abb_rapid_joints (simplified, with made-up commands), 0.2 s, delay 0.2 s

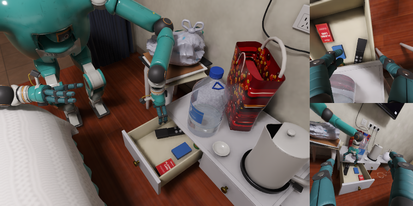R joints 51 59 -25 129 88 -18 29, 493 -16 624, 36 93 -7, 86 -30 42, 126, tips 0 -75 146, 12 74 147, -12 74 147. L joints 78 64 -44 93 65 -85 32, 572 285 395, 0 3 -100, -98 20 0, 88, tips 0 53 145, 12 -52 147, -12 -52 147. Torso joints 126. Camera 1076 -22 1086, -60 34 -72, 51 86 -2
T_ROB_R: MoveAbsJ [50.9,58.5,-25.2,128.7,88.1,-17.5,29.1], v10, fine, tool0;
T_ROB_R: g_MoveTo 126.1;
T_ROB_R: Set_thumb [0.0,-74.9,145.6];
T_ROB_R: Set_index [11.5,73.6,146.7];
T_ROB_R: Set_middle [-11.5,73.6,146.7];
T_ROB_L: MoveAbsJ [78.0,64.1,-44.2,93.5,64.6,-84.8,31.5], v10, fine, tool0;
T_ROB_L: g_MoveTo 87.8;
T_ROB_L: Set_thumb [0.0,52.9,145.3];
T_ROB_L: Set_index [11.5,-51.8,147.0];
T_ROB_L: Set_middle [-11.5,-52.2,146.5];
Set_torso [126.1];

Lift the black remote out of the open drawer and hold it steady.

T_ROB_R: MoveAbsJ [50.9,58.5,-25.2,128.7,88.2,-17.5,29.0], v10, fine, tool0;
T_ROB_L: MoveAbsJ [83.4,54.2,-53.1,79.8,52.4,-85.5,26.7], v300, fine, tool0;
T_ROB_L: g_MoveTo 88.3;
T_ROB_L: Set_thumb [0.0,52.7,146.0];
T_ROB_L: Set_index [11.5,-52.2,147.0];
T_ROB_L: Set_middle [-11.5,-51.6,146.2];
